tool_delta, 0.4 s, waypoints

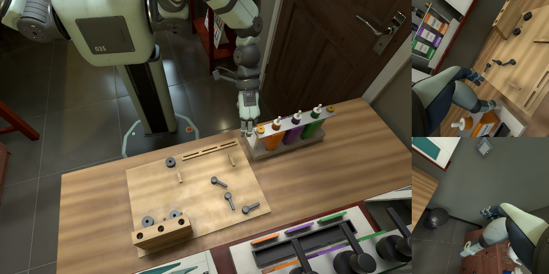R -629 297 291, 1 100 0, -22 0 -98, 81, tips 13 -10 103, 18 89 104, 3 90 105, -11 90 102. L 95 581 410, 2 100 -1, -8 1 100, 48, tips 13 -9 104, 20 -70 105, 5 -69 105, -8 -34 55. Base. Camera 1536, -3 84 54, 100 3 0

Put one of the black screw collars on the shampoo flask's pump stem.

R499500500 L655486565499501509501t500500500i500500500m500500500r500500500 B500500500
